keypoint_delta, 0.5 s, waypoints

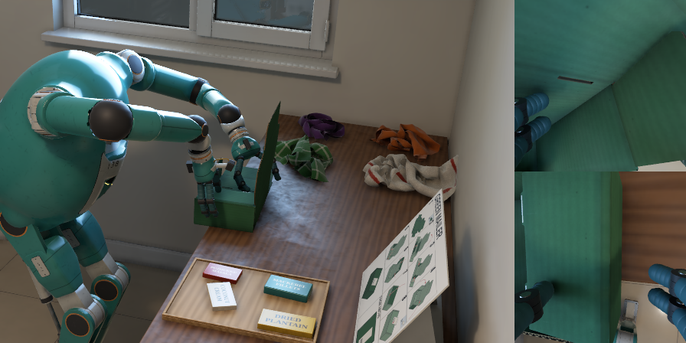R -56 887 1749, 25 94 22, -13 26 -96, 83, tips 0 -50 145, 12 50 147, -12 50 146. L 75 929 1968, 47 66 -59, 87 -24 43, 88, tips 0 53 145, 12 -52 146, -12 -52 147. Base. Camera 1787, 3 41 91, 100 -7 0

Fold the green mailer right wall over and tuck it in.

R506505491508495489520490535t500510501i500487500m500486501 L498514499508499509494506501t500500500i500482497m500500500 B500500500
